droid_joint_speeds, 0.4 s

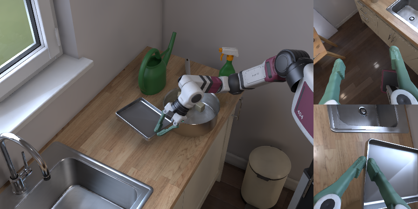R joints 17 38 97 -143 73 -17, 531 -296 159, 63 5 -78, 36 -90 23, 2. L joints 59 138 133 -55 86 60, 241 276 539, 63 25 -73, 32 -95 -4, 100. Torso joints 938. Camera 824 693 1267, -20 -70 -68, -96 27 1

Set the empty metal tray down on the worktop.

[0.20, -0.29, -1.30, 0.48, -0.76, -1.38, 1.00, 0.01, -0.01, 0.00, 0.00, 0.02, 0.01, 0.00, 0.000]
